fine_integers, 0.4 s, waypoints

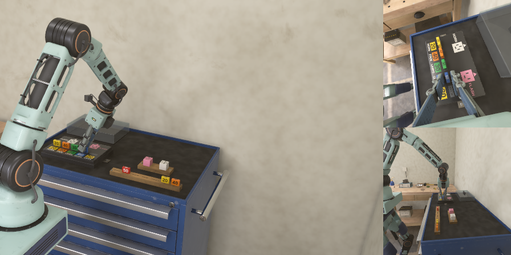R 508 96 1021, 0 44 -90, 100 0 0, 23. Base. Camera -683 -659 1700, 89 25 -39, 31 -95 9
50762,9557,102129,-19683,-19646,-4631,2264,0,0,0

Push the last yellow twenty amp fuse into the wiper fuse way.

50109,4379,105411,-19653,-19653,-4622,2267,-3,-31,-2
